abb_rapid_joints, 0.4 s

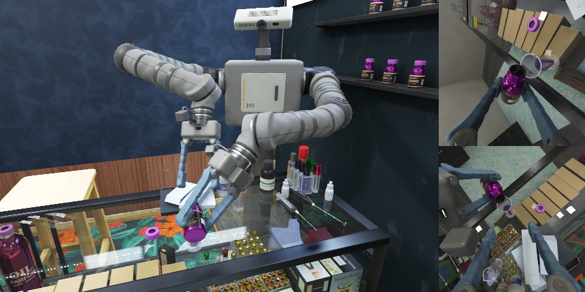R joints 115 41 -117 110 -127 75 -115, 612 -191 1028, 50 -2 -87, -18 -98 -9, 77. L joints 80 -2 -76 49 -122 54 -109, 759 -178 1011, 49 -56 -67, -36 57 -74, 41. Camera 1200 -75 1355, -93 -9 -35, -9 100 -2
T_ROB_R: MoveAbsJ [114.7,41.1,-117.2,110.4,-127.3,75.4,-115.1], vmax, fine, tool0;
T_ROB_R: g_MoveTo 77.0;
T_ROB_L: MoveAbsJ [80.3,-2.2,-76.0,49.5,-121.8,54.1,-108.9], vmax, fine, tool0;
T_ROB_L: g_MoveTo 41.0;

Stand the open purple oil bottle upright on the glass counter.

T_ROB_L: MoveAbsJ [79.1,-0.9,-74.7,51.6,-123.6,54.6,-98.0], vmax, fine, tool0;
T_ROB_L: g_MoveTo 31.9;
